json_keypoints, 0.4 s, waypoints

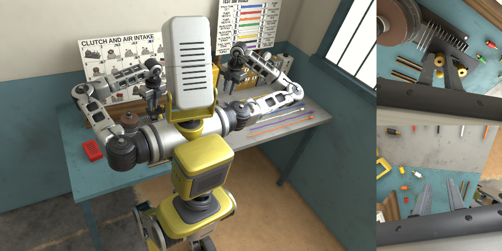R 284 -374 977, 0 0 -100, -97 -26 0, 27. L 380 -26 909, 0 0 -100, 23 -97 0, 18. Base. Camera -481 362 1696, 60 -42 -68, -49 -87 10
{"right": {"points": [283.8, -374.6, 1096.7, 306.3, -368.3, 976.7, 261.3, -380.4, 976.7]}, "left": {"points": [380.2, -25.6, 1029.5, 384.4, -43.8, 909.5, 375.5, -7.2, 909.5]}, "base": [0.0, 0.0, 0.000]}

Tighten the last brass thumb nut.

{"right": {"points": [284.7, -375.2, 1096.7, 307.1, -369.0, 976.7, 262.1, -381.1, 976.7]}, "left": {"points": [381.5, -25.4, 1028.4, 375.0, -33.2, 908.4, 387.7, -17.8, 908.4]}, "base": [0.7, 0.0, 0.000]}
